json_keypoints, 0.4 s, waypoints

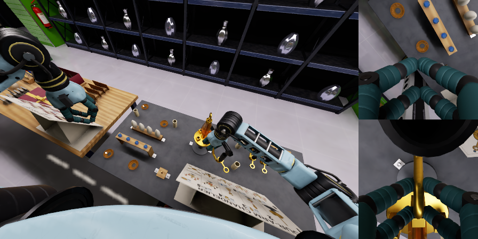R 416 -107 168, 10 7 -99, -52 85 1, 4, tips 18 -10 130, 19 11 130, -19 11 130, -19 -11 129. L 340 371 399, 0 0 -100, 67 -74 0, 0, tips 19 6 130, 19 -7 131, -19 -5 130, -19 8 131. Base. Head 9 53. Camera 126 12 733, 60 9 -80, 15 -99 0
{"right": {"points": [404.7, -116.2, 287.5, 422.5, -117.6, 168.2, 409.9, -96.8, 168.5], "thumb": [18.1, -9.6, 130.1], "index": [18.6, 10.8, 130.1], "middle": [-18.6, 10.8, 129.9], "ring": [-18.6, -10.7, 129.4]}, "left": {"points": [340.5, 371.5, 519.3, 346.9, 363.8, 399.3, 333.5, 378.7, 399.3], "thumb": [19.1, 5.8, 129.9], "index": [18.6, -7.2, 130.7], "middle": [-18.6, -4.6, 130.0], "ring": [-18.6, 8.5, 130.6]}, "base": [0.0, 0.0, 0.000], "head": [0.154, 0.918]}

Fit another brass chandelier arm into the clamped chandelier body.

{"right": {"points": [405.2, -115.6, 286.5, 426.6, -123.7, 167.1, 406.0, -89.9, 167.7], "thumb": [18.3, -19.9, 130.6], "index": [18.6, 20.6, 130.4], "middle": [-18.6, 20.6, 130.1], "ring": [-18.6, -20.9, 130.1]}, "left": {"points": [340.8, 371.8, 519.1, 347.2, 364.1, 399.1, 333.8, 379.0, 399.1], "thumb": [19.1, 4.3, 129.2], "index": [18.6, -4.1, 128.7], "middle": [-18.6, -0.8, 128.3], "ring": [-18.6, 5.2, 129.0]}, "base": [0.2, -0.1, 0.001]}
